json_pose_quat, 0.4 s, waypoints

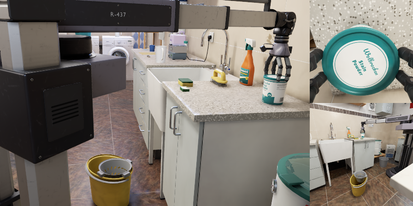R 921 -373 1012, 0 -1 -100, 78 63 0, 99, tips 19 -59 147, 18 56 147, -18 57 147, -18 -59 146. Camera -434 -616 1251, 79 53 -29, 56 -83 3
{"arm": {"position": [0.921, -0.373, 1.012], "rotation": [0.002, 0.430, 0.903, -0.002], "gripper": 0.099, "thumb": [0.019, -0.059, 0.147], "index": [0.018, 0.056, 0.147], "middle": [-0.018, 0.057, 0.147], "ring": [-0.018, -0.059, 0.146]}}

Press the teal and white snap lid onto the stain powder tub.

{"arm": {"rotation": [0.001, 0.430, 0.903, -0.002], "gripper": 0.102, "thumb": [0.018, -0.060, 0.147], "index": [0.018, 0.058, 0.147], "middle": [-0.018, 0.060, 0.147], "ring": [-0.018, -0.061, 0.146]}}
